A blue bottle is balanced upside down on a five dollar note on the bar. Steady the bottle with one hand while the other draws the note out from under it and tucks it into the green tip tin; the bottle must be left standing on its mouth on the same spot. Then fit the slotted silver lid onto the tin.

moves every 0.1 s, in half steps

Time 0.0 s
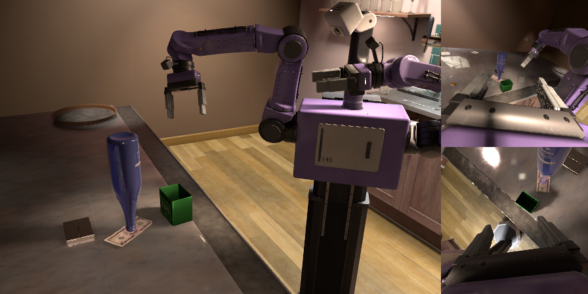C521 R476588541507590457405520525094e556536558 L564555510402514513512496599094e698565488

hold
R498500499
R495498494498500503500
R487496484495500507500
R476492471492500511500
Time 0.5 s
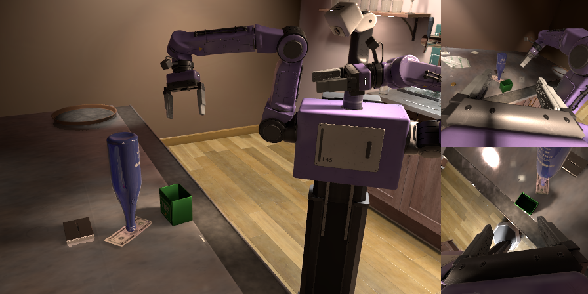C521 R475588539506590456405518525094e556536557 L564555510402514513512496599094e698565488

R467486457490500518500
R454480443486500524500e496500499
R444472429481500531500e496500502
R434464417476502537500e495498504
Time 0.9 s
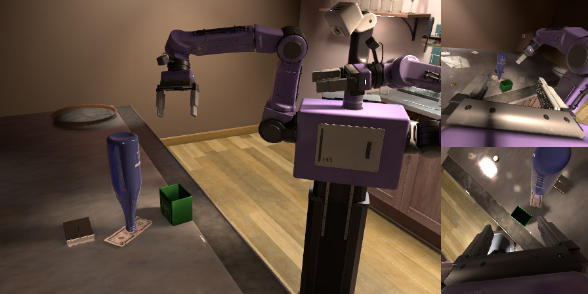C521 R468585531495586450403508524094e555537557 L564555510402514513512496599094e698565488

R427454405473502542500e494500498
R420444395470504547500e492500497
R415432387469506551500e491500496
R412420382467508555500e491500496
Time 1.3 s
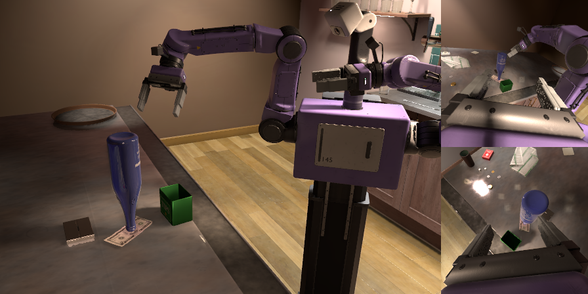C521 R456576515474574438404489526094e554536557 L564555510402514513512496599094e698565488

R413406380464510558500e491500496
R416394383462514561500e491502496
R421382386461518563500e493502495
R427374395462524561500e493502495
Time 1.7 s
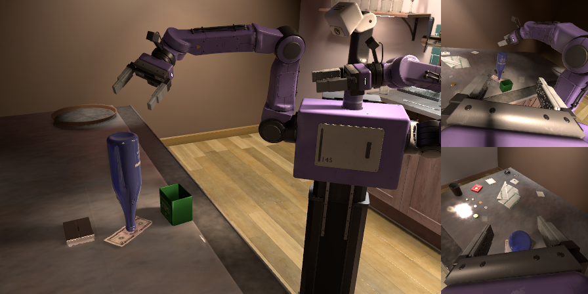C521 R443561497450550429414465536094e552537556 L564555510402514513512496599094e698565488

R434368405462528559500e491500496
R444366419461534556500e491500496
R453368435462538551500e491500496
R463376452463544545500e491500496
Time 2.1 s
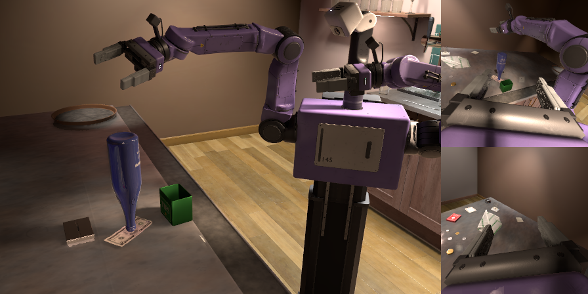C521 R434541484428518433434452558094e550537555 L564555510402514513512496599094e698565488

R473386469465550536500e490500498
R483402483469554527500e488500499
R492422487478552521500e481502499
R503448478494546515500e470502498
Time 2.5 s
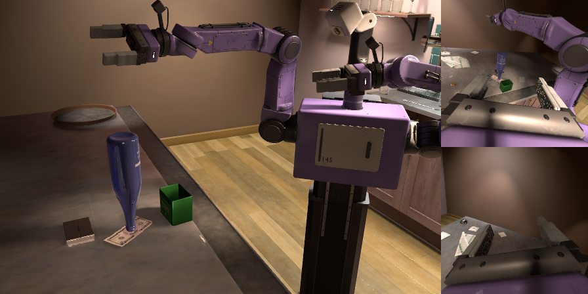C521 R431526481412497453460454579094e548537554 L564555510402514513512496599094e698565488

R510474465511538508500e459504496
R518496457526530501500e452504496
R521510459535524492500e447506499
R527520465539518483500e446506501
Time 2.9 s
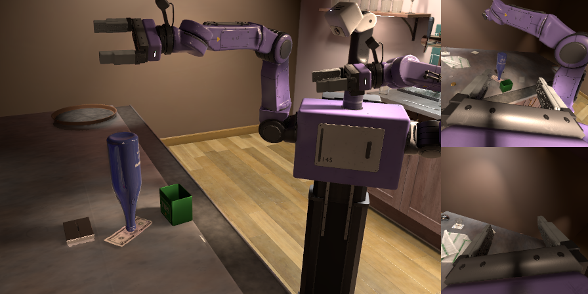C521 R433525475405501468473444578094e542537554 L564555510402514513512496599094e698565488

R530526475540512474500e447508502
R534530482541506470500e451508504
R538534488538500466500e453508504
R543536491538496463500e457508506
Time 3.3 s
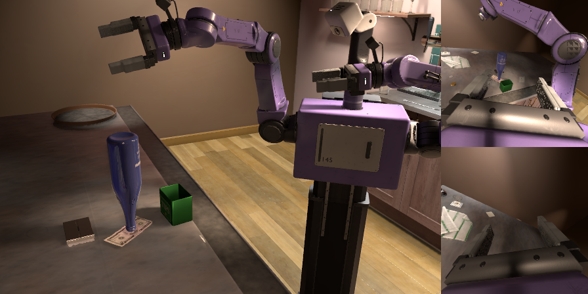C521 R439530471406522474466434567094e534539555 L564555510402514513512496599094e698565488

R543534494535490464500e459508506
R545532495534486462500e463510504
R543530498528482463500e468510504
R543524498524480466500e471508504
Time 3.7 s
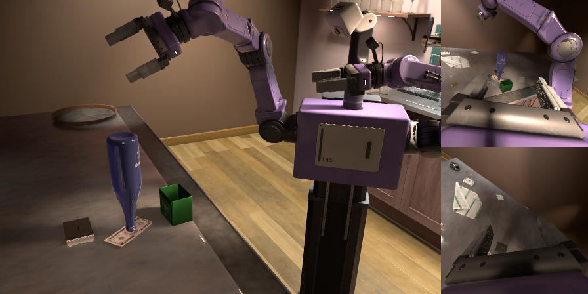C521 R445535471414544473449432552094e528540555 L564555510402514513512496599094e698565488

R539520500521480470500e475506504
R534516500517482475500e479506505
R529512501514484480500e483506503
R522510500510488485500
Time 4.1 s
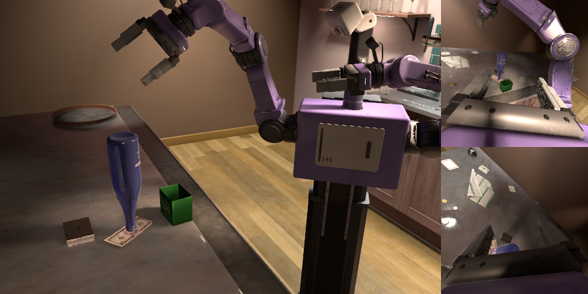C521 R451537471424557470436435541094e525541556 L564555510402514513512496599094e698565488

R514504500
hold
R504500501
hold
hold
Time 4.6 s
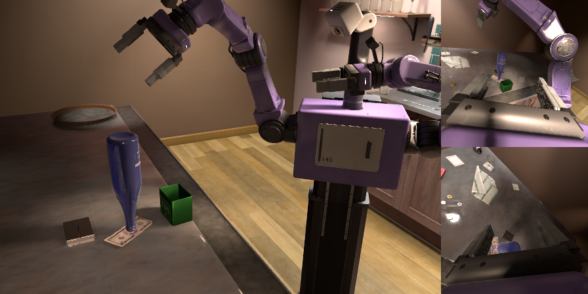C521 R452538471426560470433436538094e524541556 L564555510402514513512496599094e698565488

hold
R498508506498500496500
R496514512497500493500
R492526521495502489500
R491532528495502487500
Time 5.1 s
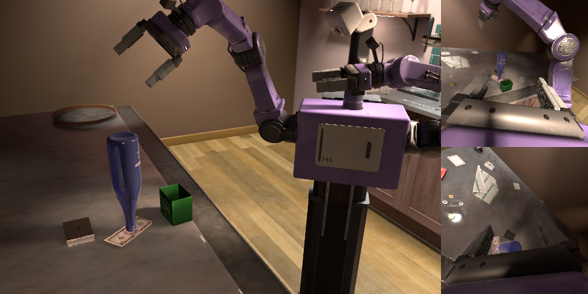C521 R452539471427561469432438539094e523541558 L564555510402514513512496599094e698565488

R490542532496502485500e441516549
R486554544493504478500e385550566
R479572561490506473500e342588580
R469584579485508465500e333618586
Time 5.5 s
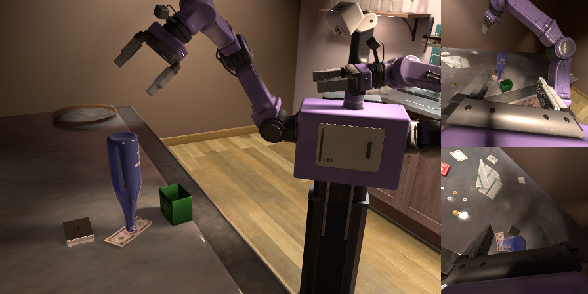C521 R450547477434568468426447541094e510546567 L564555510402514513512496599094e698565488

R465594592481510460500e348636581
R466598598481510457500e372644574
R468602598481512457500e397648567
R470604596482510456500e419646560
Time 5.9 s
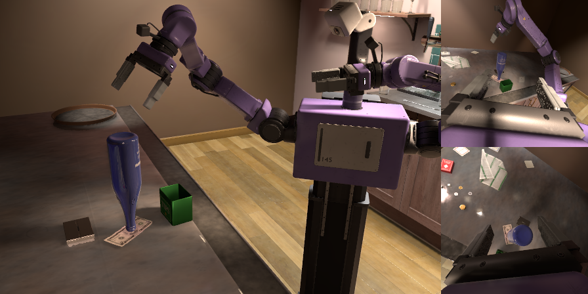C521 R446560490445576464420465548094e489567580 L563555510402514513512496599094e698565488

R471606594484510457500e436646553
R472600585485508458500e453636543
R476588576488508465500e467622530
R480570559491506471500
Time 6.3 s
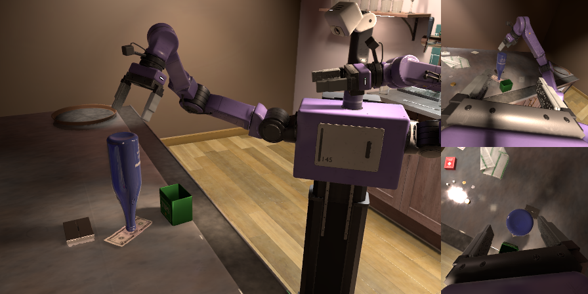C521 R441575504461582459417488555094e480588587 L564555510402514513512496599094e698565488

R489550544495506479500
R493530527498504486500
R498516513
hold
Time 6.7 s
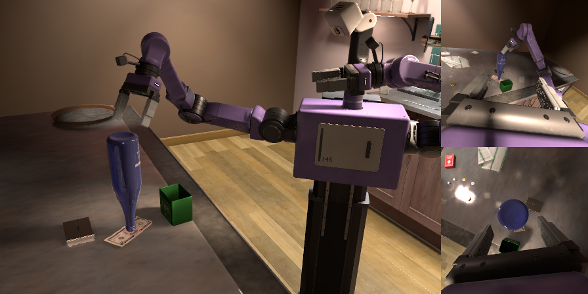C521 R439583511469585457418500557094e479596589 L564555510402514513512496599094e698565488

hold
hold
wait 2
R499506494
R495516489
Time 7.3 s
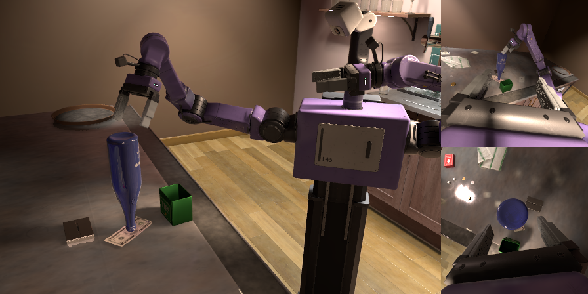C521 R439584511470585457418500557094e479596589 L564555510402514513512496599094e698565488

R490534479
R485552470
R480564462
R477572460
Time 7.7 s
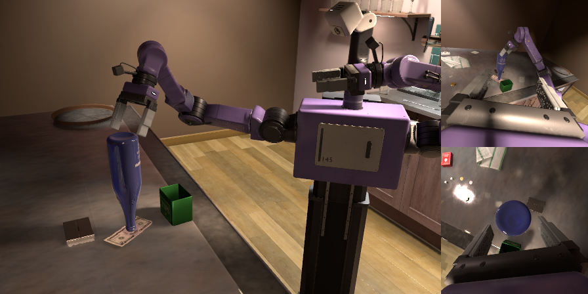C521 R437590507470585457418500557094e478598589 L564555510402514513512496599094e698565488

R476572461
R476570464
R481558472
R486542478
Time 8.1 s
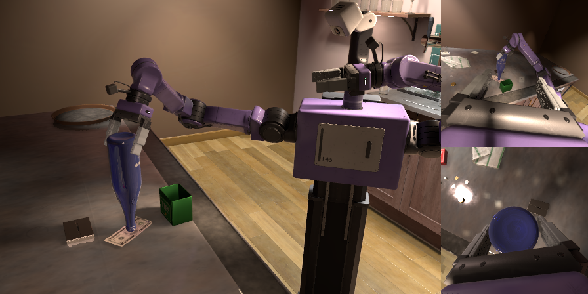C521 R433601501470585457418500557094e478600589 L564555510402514513512496599094e698565488

R492524487
hold
hold
R500500500500500500466
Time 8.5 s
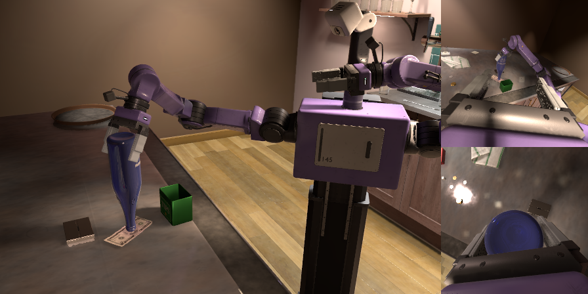C521 R432604499470585457418500557094e478601589 L564555510402514513512496599094e698565488

hold
hold
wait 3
R505500493499502502500 L500506507500498497500
R511500484499506502500 L498516510498496496500
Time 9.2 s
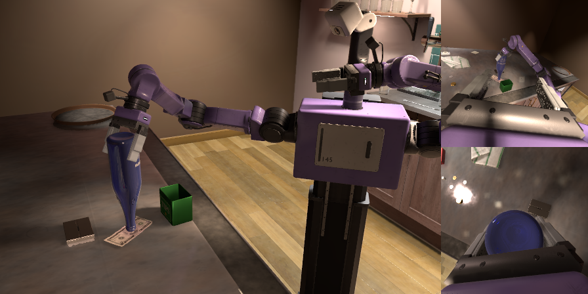C521 R432604499470585457418500558087e478601589 L564555510402514512512496599094e698565488

R525500468499512502500 L488536506496492492500
R536500452498518499500 L477554494495488489500
R546500442498524499500 L461572465498484486500
R549500437498526499500 L449582437499484484500
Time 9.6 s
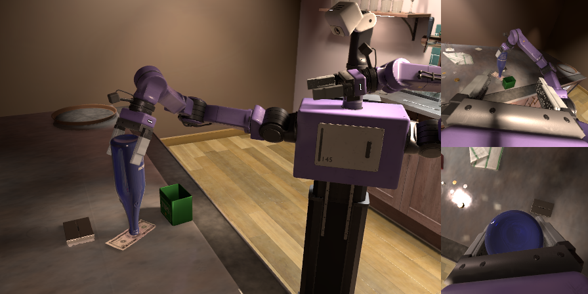C521 R436604495467585459422499563087e478597586 L561560511402518508508497600094e697559493

R552500436500526500500e503458458 L437592419500482486500e438454515
R553500435500526500500 L430600415500482486500e426474490
R555500436500526500500 L429606421499482487500e416500463
R558500441498528499500 L427612430499484487500e411530438
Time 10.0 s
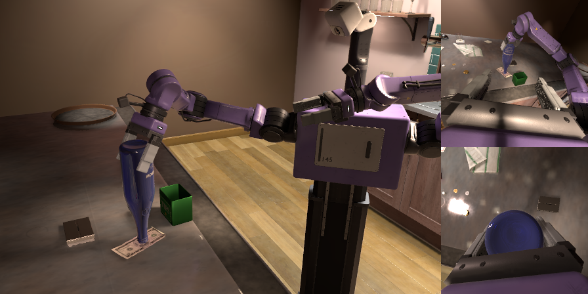C521 R444604484460585465433499574087e479590579 L550576498404527498497497600094e687554493

R562500443498528499500 L425614436501484488500
R565500445498528499500 L425618440501484488500
R569500450498528499500e518452449 L425620447501482488500
R570500456498528499500 L424622452501482488500
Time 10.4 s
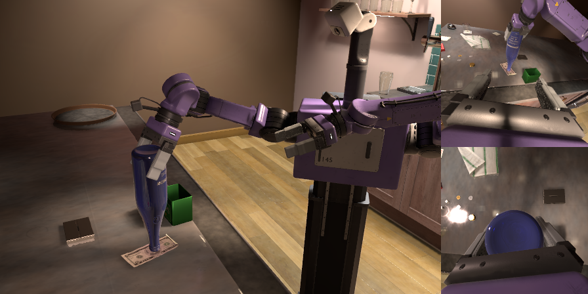C521 R454604475456585471445500584087e481583571 L539594489406533490489498599094e672562482

R572500460500528500500 L425622457501482488500
R574500464500526500500 L424622459502482490500
R577500466500526500500 L424624462502484490500
R579500467498526499500 L424624462502484490500
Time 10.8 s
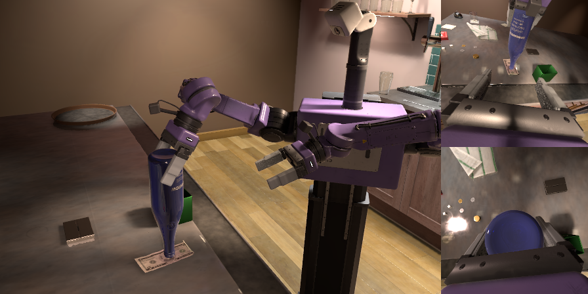C521 R465604469451585478458499591087e484576563 L527613482410539482480498598094e657572476

R578500469498526499500 L426626463501484488500
R574500471498526499500 L426624463501484488500
R563500476500520497500 L428624464501484488500
R547502482500516497500 L426620466501484488500e401566519
